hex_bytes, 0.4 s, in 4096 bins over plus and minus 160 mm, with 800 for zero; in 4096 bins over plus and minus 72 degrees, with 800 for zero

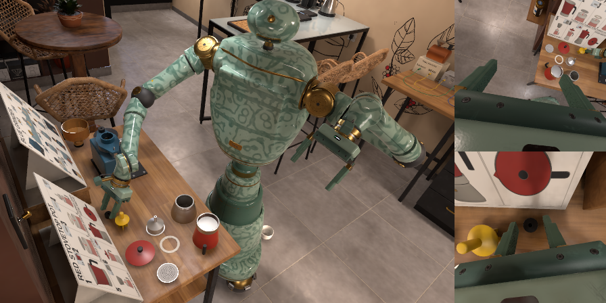R -311 976 762, -30 89 -35, -78 -1 63, 44. L 301 541 609, -53 75 -40, -64 -4 77, 110. Base. Camera 1005, 9 63 77, 99 -14 0

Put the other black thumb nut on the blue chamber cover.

7D97FC84F800800800999800800800800800800000800800800
